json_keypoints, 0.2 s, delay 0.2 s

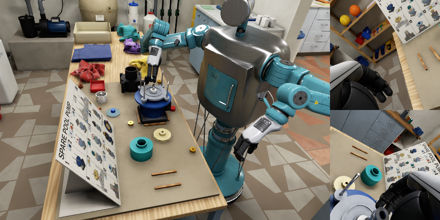R 449 -134 229, 0 0 -100, 77 64 0, 18, tips 15 30 124, 24 63 125, 7 63 125. L 429 392 213, 0 0 -100, -100 0 0, 33, tips 15 -23 124, 24 -71 125, 6 -70 125. Base. Camera 954 649 735, -48 -65 -59, -83 55 7
{"right": {"points": [449.5, -133.8, 349.1, 434.5, -146.4, 229.2, 463.7, -122.0, 229.0], "thumb": [14.9, 30.1, 124.1], "index": [24.1, 62.9, 125.3], "middle": [6.7, 63.4, 125.0]}, "left": {"points": [428.5, 391.8, 333.3, 402.2, 391.9, 213.3, 455.0, 391.8, 213.3], "thumb": [14.8, -22.9, 124.4], "index": [24.0, -71.0, 125.4], "middle": [6.3, -70.4, 125.0]}, "base": [0.0, 0.0, 0.000]}

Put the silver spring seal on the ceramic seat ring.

{"right": {"points": [449.7, -132.0, 347.2, 440.6, -140.0, 227.2, 458.5, -124.7, 227.1], "thumb": [15.9, 40.2, 121.3], "index": [23.1, 57.4, 123.6], "middle": [6.5, 58.8, 123.3]}, "left": {"points": [428.4, 391.8, 333.3, 402.2, 391.9, 213.3, 454.9, 391.8, 213.3], "middle": [6.3, -70.3, 125.0]}, "base": [0.1, 0.2, 0.000]}
